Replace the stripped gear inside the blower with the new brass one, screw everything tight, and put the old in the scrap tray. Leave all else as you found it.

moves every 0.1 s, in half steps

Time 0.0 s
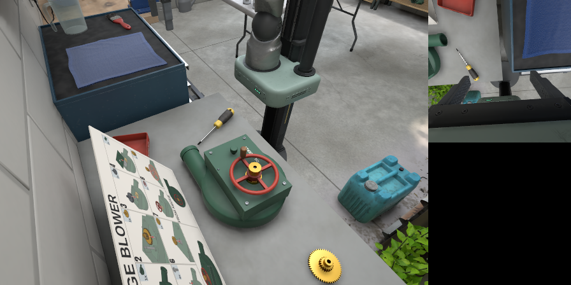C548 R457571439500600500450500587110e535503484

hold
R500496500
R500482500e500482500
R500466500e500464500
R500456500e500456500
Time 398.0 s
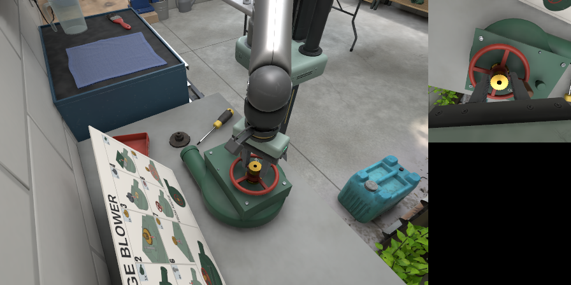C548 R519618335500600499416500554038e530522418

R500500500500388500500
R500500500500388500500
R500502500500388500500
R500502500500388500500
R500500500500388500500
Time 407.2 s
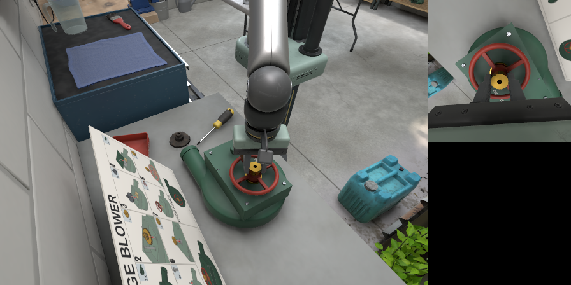C548 R519618335500600500401500511028e527522418

R500500500500612500500
R500500500500612500500
R500500500500612500500
R500500500500612500500
R500500500500612500500
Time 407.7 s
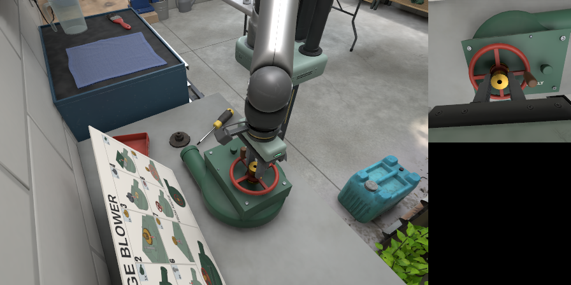C548 R519618335500600500463500593028e535522416

R500500500500614500500
R500500500500614500500
R500500500500612500500
R500500500500612500500
R500500500500612500500
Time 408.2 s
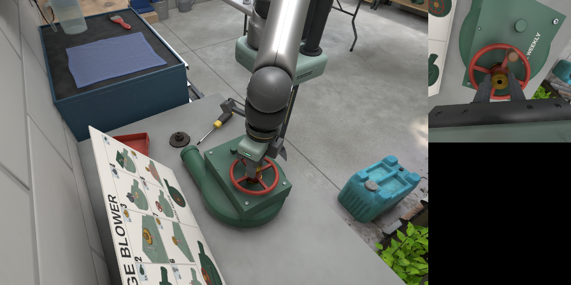C548 R520618335500600500566500575028e544523415

R500500500500604500500
R500500500500564500500
hold
hold
R500500500500500500500
hold
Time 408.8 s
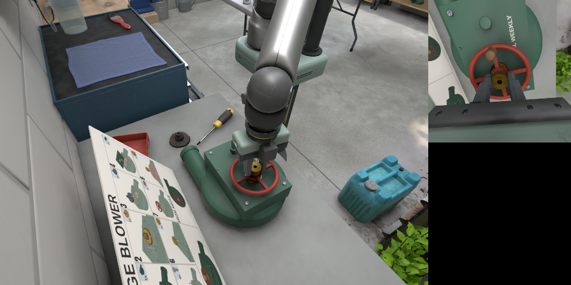C548 R519618335500600500594500535028e547524414

R500500500500500500510
hold
hold
hold
R500500500500492500500
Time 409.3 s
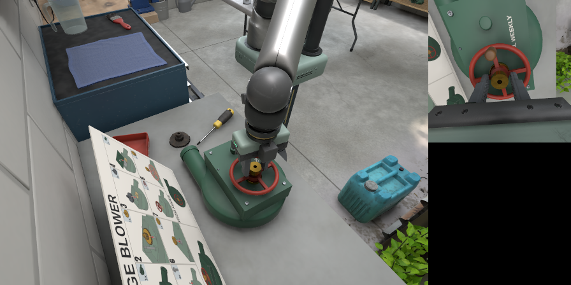C548 R519618335500600500594500535038e547524414

R500500500500452500500
R500500500500410500500
R498500501500392500500
R500500500500386500500
R500500500500386500500
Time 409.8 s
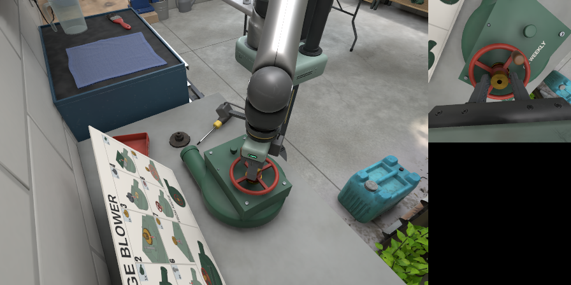C548 R520618335499600500530500595038e541522415

R500500500500388500500
R500500500502388499500
R498500501502388499500
R499500498500388500500
R500500500500388500500
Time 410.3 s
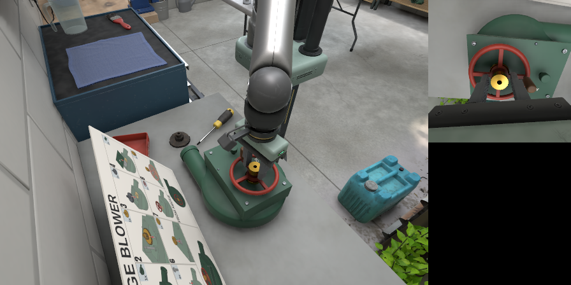C548 R519618335500600500429500571038e533522417

R500500500500388500500
R500500500500388500500
R500500500500388500500
R500500500500388500500
R500500500500388500500
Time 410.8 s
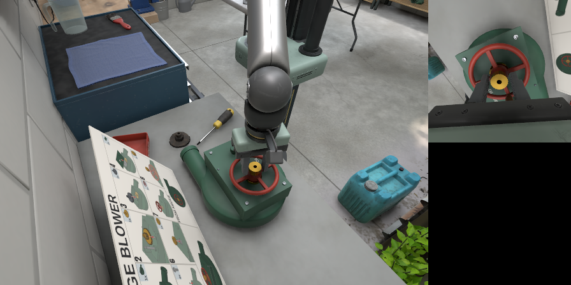C548 R519618335500600500405500470038e524523418

R500502500500388500500
R500502500500388500500
R500500500500388500500
R501500502500388500500
R500500500500388500500
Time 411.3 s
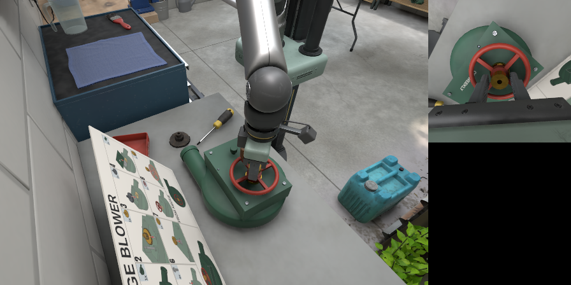C548 R520618335500600500482500402038e516525419

R500500500500388500500
R500500500500388500500
R500500500500386500500
R500500500500394500461
R500500500500436500500
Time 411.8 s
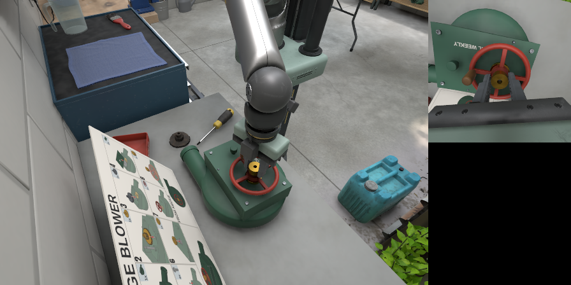C548 R519618335500600500575500433029e509529420

R500500500500480500500
hold
R500500500500508500500
R500502500500550500500
R500502500500592500500
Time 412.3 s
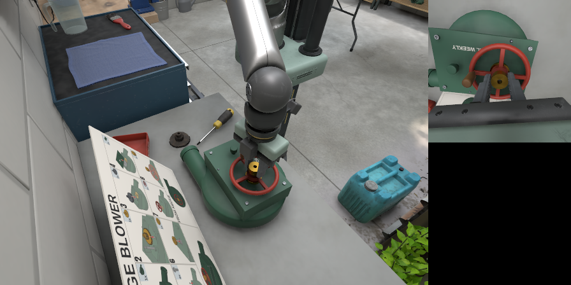C548 R519618335500600500557500418029e510529420

R500502500500610500500
R500502500500612500500
R500502500500612500500
R500502500500612500500
R500502500500612500500
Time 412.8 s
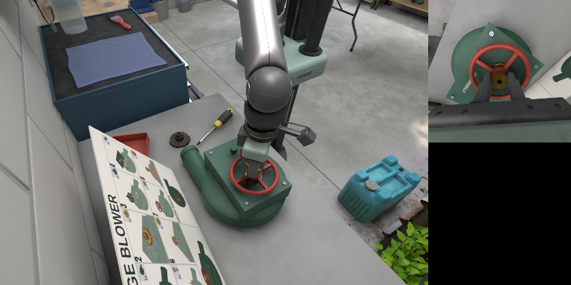C548 R519618335500600500455500411029e517525419

R500502500500614500500
R500502500500612500500
R500502500500612500500
R500502500500612500500
R499502498500612500500
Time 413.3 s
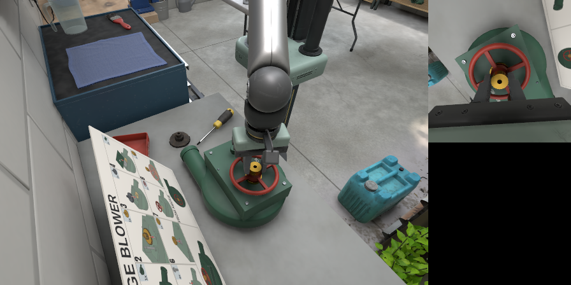C548 R519618335500600500400500499029e525522418

R499502498500614500500
R499502498500612500500
R499502498500612500500
R499502498500614500500
R499502498500612500500
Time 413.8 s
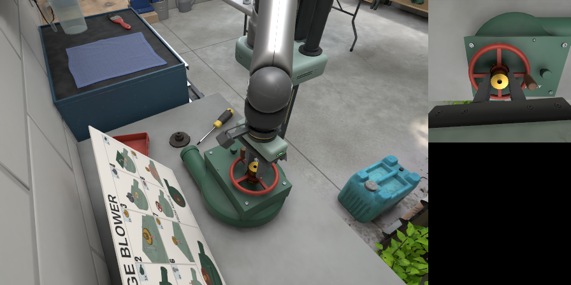C548 R520618335500600500454500589029e534522417

R499502498500612500500
R500502500500612500500
R500502500500612500500
R500502500500612500500
R500502500500612500500
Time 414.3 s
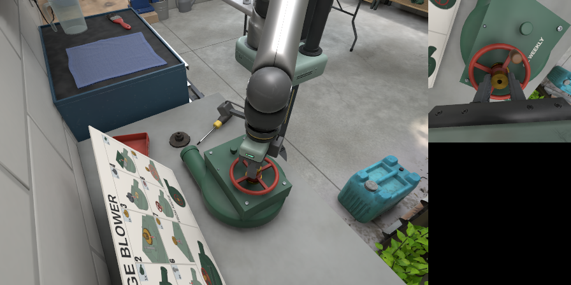C548 R520618335500600500557500582029e542523415

R500502500500612500500
R500502500500606500500
R500502500500564500500
R500502500500520500500
hold
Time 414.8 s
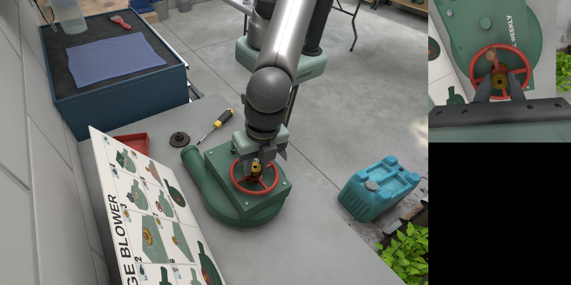C548 R520618335500600500594500534029e547524414

hold
R500502500500500500510
R500502500500500500509
hold
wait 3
R500500500500474500500
